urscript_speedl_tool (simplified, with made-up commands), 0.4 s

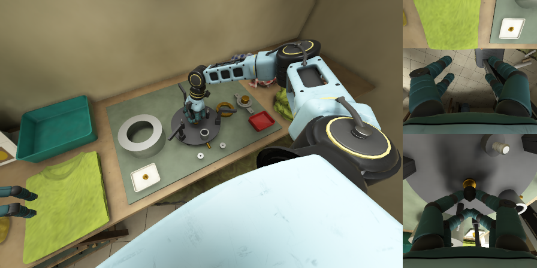R -39 574 426, -15 97 -17, 75 0 -67, 14, tips 18 -15 130, 19 15 130, -19 5 126, -19 -5 127. L -407 351 12, 2 100 1, 89 -3 46, 62, tips 19 39 131, 19 -39 131, -19 -39 131, -19 39 131. Base. Head -34 59. Camera 664, 0 86 51, 100 0 0

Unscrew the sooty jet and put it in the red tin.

right: speedl(in_tool([0.037, 0.076, -0.209, 0.14, 0.00, 0.57]), a=5)
right: rq_move(255)
right: set_thumb([0.000, 0.000, 0.000])
right: set_index([0.000, 0.000, 0.000])
right: set_middle([0.000, 0.000, 0.000])
right: set_ring([0.000, 0.000, 0.000])
left: speedl(in_tool([0.000, -0.001, 0.000, 0.00, 0.00, 0.00]), a=5)
left: rq_move(113)
left: set_thumb([0.000, 0.000, 0.000])
left: set_index([0.000, 0.000, 0.000])
left: set_middle([0.000, 0.000, 0.000])
left: set_ring([0.000, 0.000, 0.000])
set_base([0.000, 0.000, 0.000])
set_head([0.00, 0.00])
